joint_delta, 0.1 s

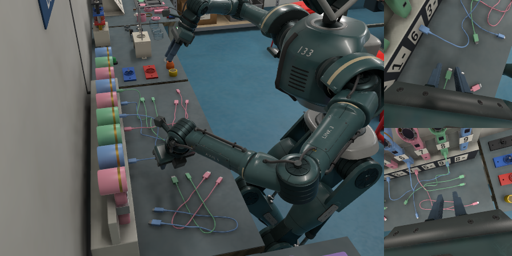R joints 65 83 -49 126 76 -82 42, 436 -349 220, 52 0 -86, 0 -100 0, 23. L joints 73 39 -81 93 90 -61 -27, 515 79 71, 12 -50 -86, -97 -24 0, 31. Torso joints 316. Base. Camera 627 926 791, -17 -80 -57, -98 22 -1

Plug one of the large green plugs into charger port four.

R500500500500499500500500 L485516504501526487420500
